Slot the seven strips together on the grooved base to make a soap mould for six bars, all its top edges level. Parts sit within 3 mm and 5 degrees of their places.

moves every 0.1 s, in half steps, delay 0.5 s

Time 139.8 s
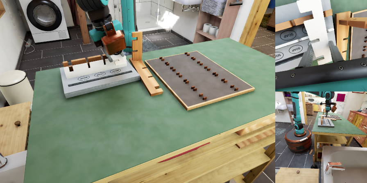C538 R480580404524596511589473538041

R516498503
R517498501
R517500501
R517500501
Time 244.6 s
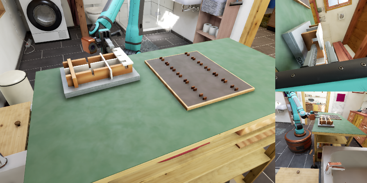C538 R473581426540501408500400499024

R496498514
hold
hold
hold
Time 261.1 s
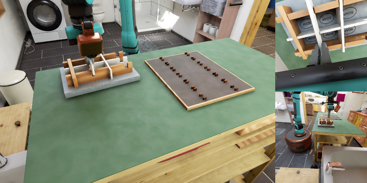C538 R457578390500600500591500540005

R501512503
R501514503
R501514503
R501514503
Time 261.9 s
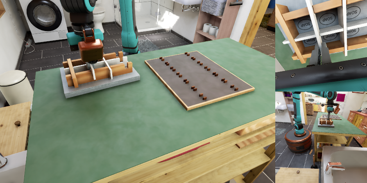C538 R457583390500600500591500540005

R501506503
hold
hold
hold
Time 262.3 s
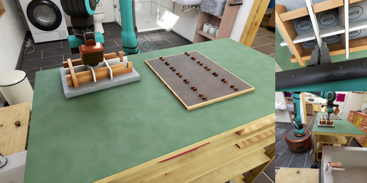C538 R457585390500600500591500541005

R502498501
hold
hold
hold
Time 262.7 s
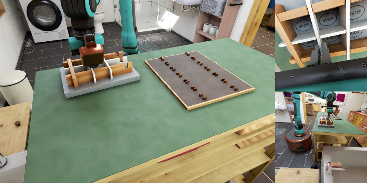C538 R457586390500600500591500540005

hold
hold
hold
hold
R501498503500500500516
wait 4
R499492502
R499486502
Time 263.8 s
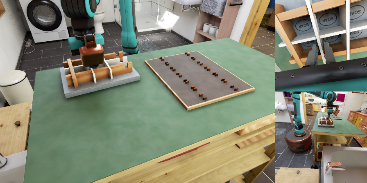C538 R457586390500600500591500541021

R499472502500498500500
R501458503500496500500
R501446503500488500500
R502438501500480500535
R501440503500470500500
R502442501500462500500
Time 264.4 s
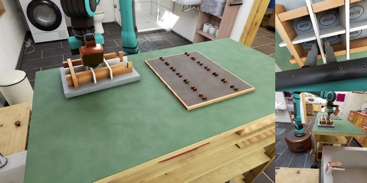C538 R457585390500600500591500541021

R503452504500456500500
R504460505500452500500
R507472507500450500500
R508482509500450500500
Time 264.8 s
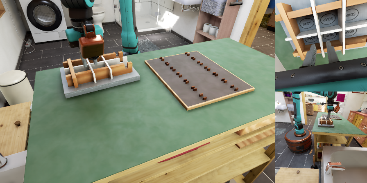C538 R457577390500600500588500548049

R510488509500450500500
R510490510500450500500
R511492509500450500500
R510492510500450500500
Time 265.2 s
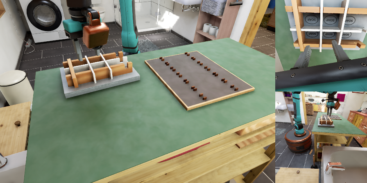C538 R457571391500600500574500567056

R511492510500450500500
R510492510500450500500
R509492509500454500500
R508494510500458500500
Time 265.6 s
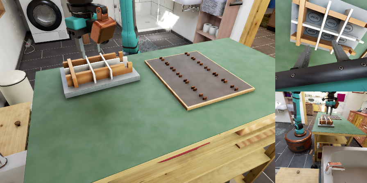C538 R459569392500600500554500584056

R506494506500468500500
R506494507500476500500
hold
hold
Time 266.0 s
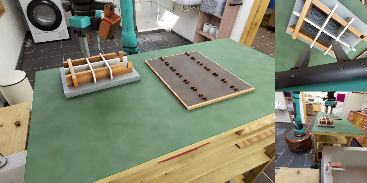C538 R460568393500600500530500595056

hold
R500498502
hold
hold
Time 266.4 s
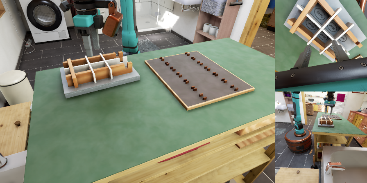C538 R461568394500600500515500599056

B497500500
B490500500
B478500500
B466500500
B455500500
B446500500
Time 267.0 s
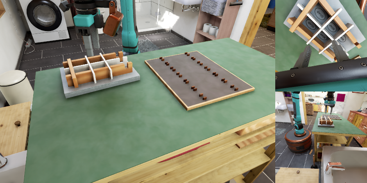C538 R461568394500600500515500599056

B438500500
B432500499
B428500499
B427500500
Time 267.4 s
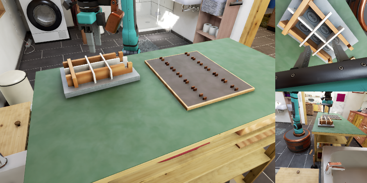C538 R462568406500600500515500599056

B428500500
B431500500
B436500499
B443500500
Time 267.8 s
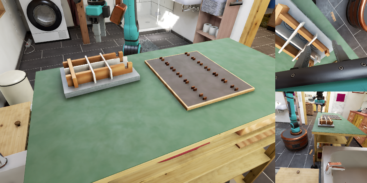C538 R463568432500600500515500599056

B452500500
B463500500
B474500500
B486500500
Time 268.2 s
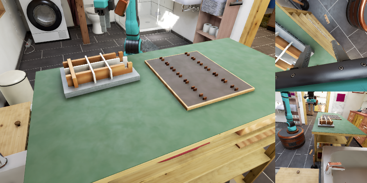C538 R464568460500600500515500599056

hold
hold
hold
hold
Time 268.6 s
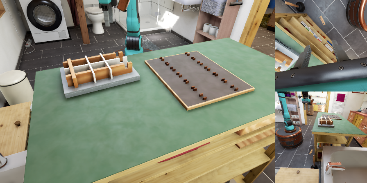C538 R465568475500600500515500599056

hold
hold
R500500502500500500503
R501510506500496500500
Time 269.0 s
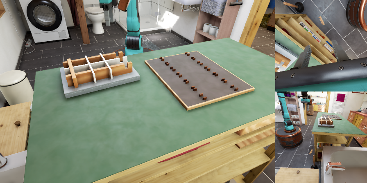C538 R465568476500600500515500599056

R500528512500494500500
R500556524500486500500
R501584534500480500500
R499612544500474500500
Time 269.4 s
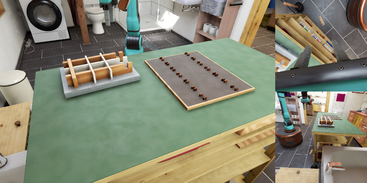C538 R465568477500600500515500599056

R500630548500470500500
R499642548500470500500
R499646546500470500500
R499650540500474500500
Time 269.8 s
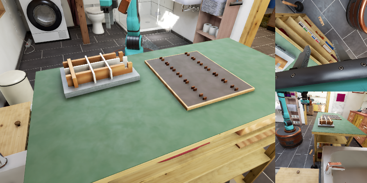C538 R465574479500600500509500600059

R500652532500478500500
R502654522500484500500
R502654516500488500500
R501656510500490500500
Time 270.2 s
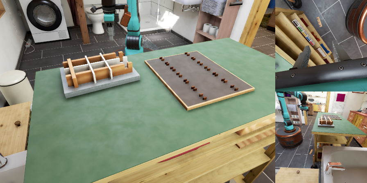C538 R465595486500600500494500600059

R501656508500492500500
R501656508498492500500
R500656508498492500500
R500656508498492500500
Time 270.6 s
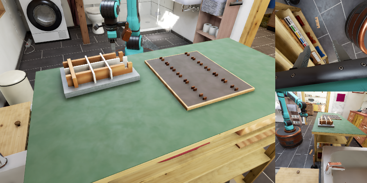C538 R465618490500600500484500599059

R500656508500492500500
R501656506500494500500
R501656506500494500500
R501656504
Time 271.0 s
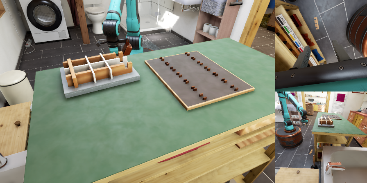C538 R465639490500600500480500598059

R501656502
R502656500
R501656498
R501656496
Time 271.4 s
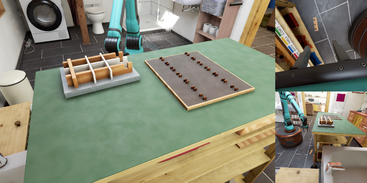C538 R465666491500600500476500597059

R501656496
R501656496
R501656498
R501656496
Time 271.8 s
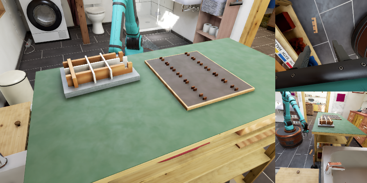C538 R465690491500600500475500597059

R501656496
R502656494
R502656492
R504654485
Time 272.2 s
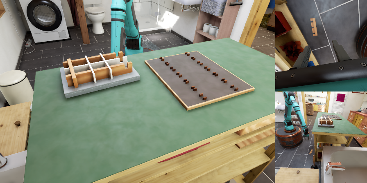C538 R465714490500600500475500597059

R506654477
R510652468
R514650460
R515650458
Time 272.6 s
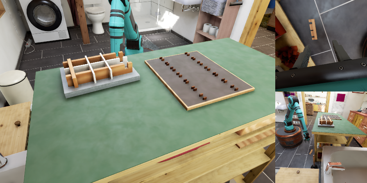C538 R465738490500600500475500597059

R515648456
R515640458
R514626460
R510600468
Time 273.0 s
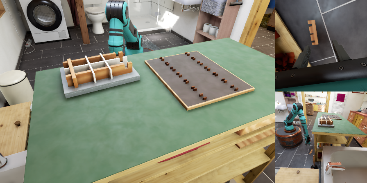C538 R466762485500600500475500597059

R508574477
R504544486
hold
R501506496
